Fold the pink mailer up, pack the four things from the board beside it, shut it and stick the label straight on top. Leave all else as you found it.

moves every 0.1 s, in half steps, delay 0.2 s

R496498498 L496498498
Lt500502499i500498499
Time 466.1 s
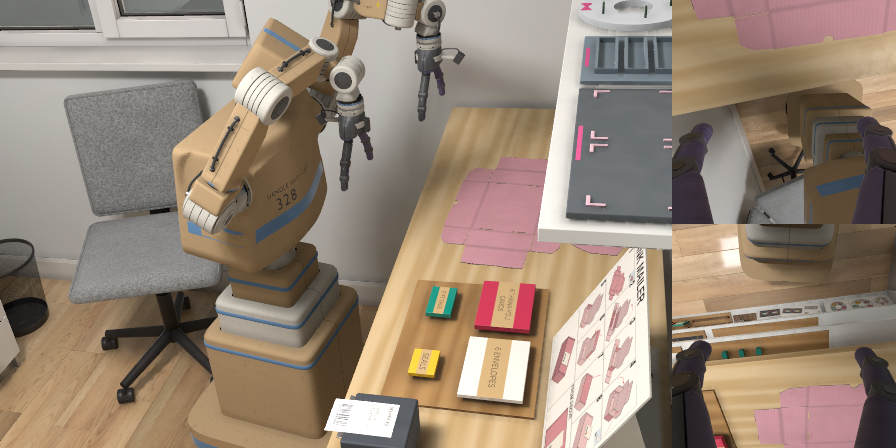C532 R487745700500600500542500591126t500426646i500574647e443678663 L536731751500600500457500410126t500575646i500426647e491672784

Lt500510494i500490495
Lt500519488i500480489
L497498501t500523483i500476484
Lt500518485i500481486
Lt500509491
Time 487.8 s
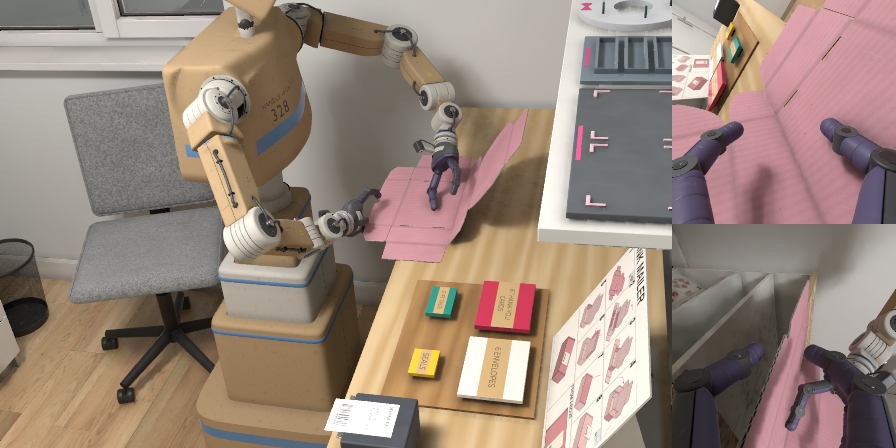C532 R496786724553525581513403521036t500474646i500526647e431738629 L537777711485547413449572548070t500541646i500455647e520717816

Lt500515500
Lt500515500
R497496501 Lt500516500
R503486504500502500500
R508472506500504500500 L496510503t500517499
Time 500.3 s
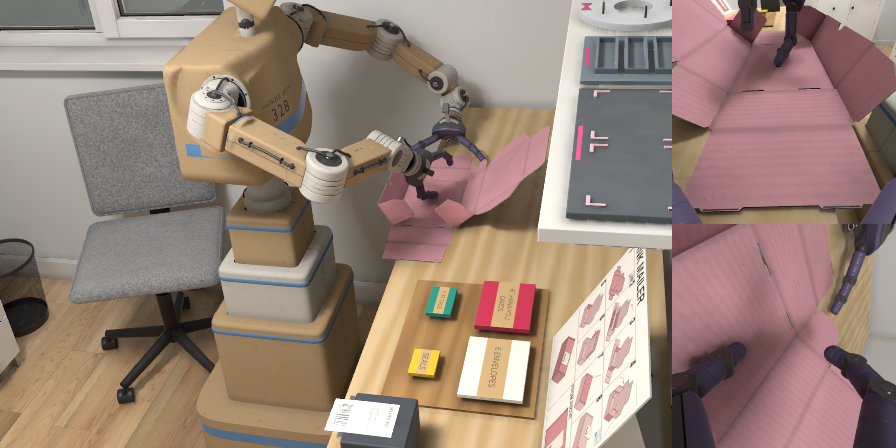C532 R538775733551564557550424541070t500458646i500545647e470719648 L543784770474531408404500527126t500602626i500398628e511723848

Rt500477498 L476498422
L476496431
Rt500477498 L480496439
L485496453
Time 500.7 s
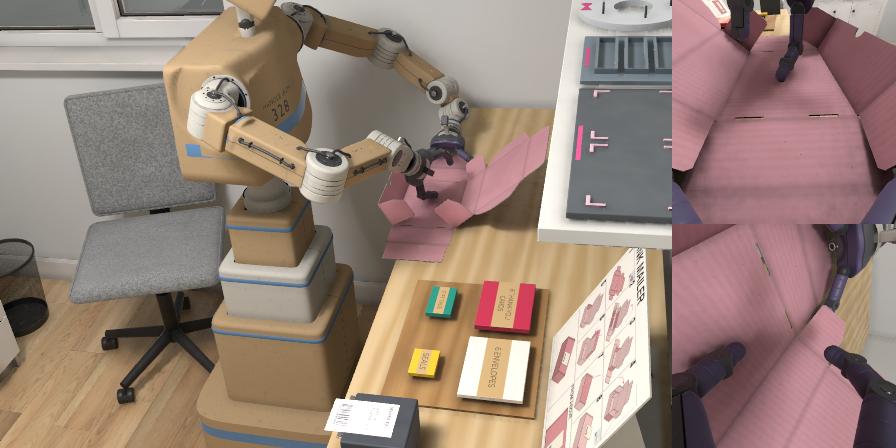C532 R538775733551564557550424541071t500457646i500545647e470719648 L540785754474529408404499527126t500602626i500398628e512728841

L488494465t500499500e505500485
L491494478
L490486488
L488474492
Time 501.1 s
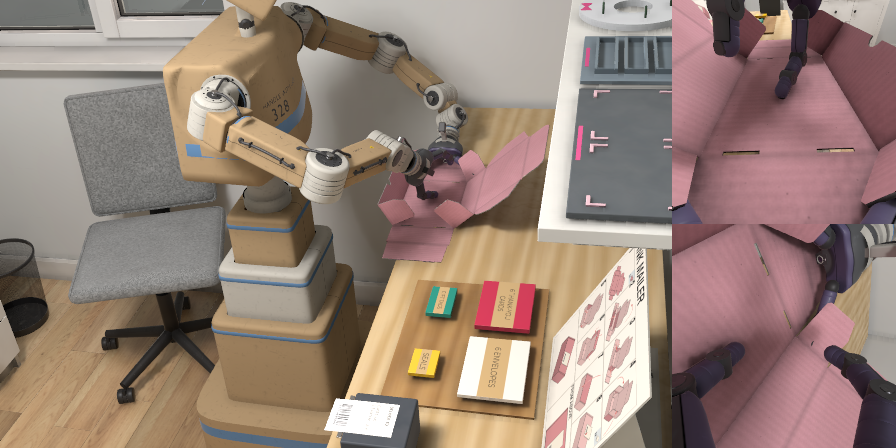C532 R538775733551564557550423541072t500456646i500545647e470719648 L537785745474530408404499527126t500601626i500397628e513729837

L488464497
L493462497
Rt500477498 L496470498t500501499
L498482499
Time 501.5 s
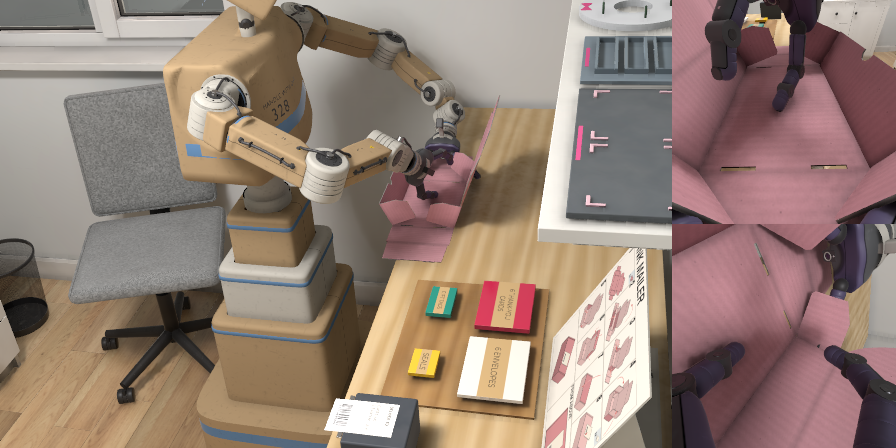C532 R538775733551564557550424541072t500456646i500545647e470719648 L536781745474530408404499527126t500601627i500397628e512728840

hold
hold
hold
Lt500497503i500504504
